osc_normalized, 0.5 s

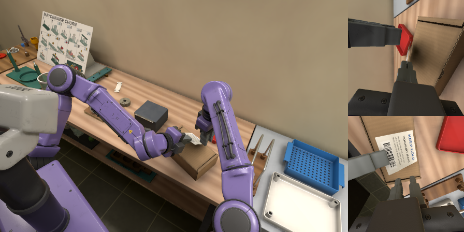R 549 -65 153, 4 0 -100, 100 -7 4, 18. L 514 -4 130, 86 -5 -50, -50 3 -86, 0. Base. Camera 95 -294 721, 55 48 -69, 70 -71 6

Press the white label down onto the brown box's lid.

[0.032, 0.354, -0.232, 0.002, 0.000, 0.030, 0.62, -0.065, 0.009, -0.196, 0.000, 0.000, 0.000, 1.00, 0.000, 0.000, 0.000]
